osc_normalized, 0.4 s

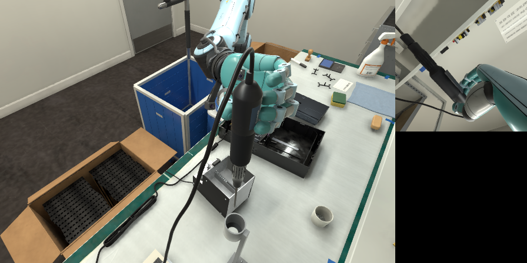R 709 -748 585, 30 -91 28, 95 31 -1, 29, tips 18 32 148, 26 78 149, 5 79 149, -14 74 145, -33 76 130. Camera 812 -969 795, -46 53 -72, 76 65 -1

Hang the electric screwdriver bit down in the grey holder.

[0.089, -0.001, 0.014, -0.044, -0.011, -0.003, 0.76, 0.000, 0.000, 0.000, 0.000, 0.000, 0.000, 0.000, 0.000, 0.000, 0.000, 0.000, 0.000, 0.000, 0.000, 0.000]
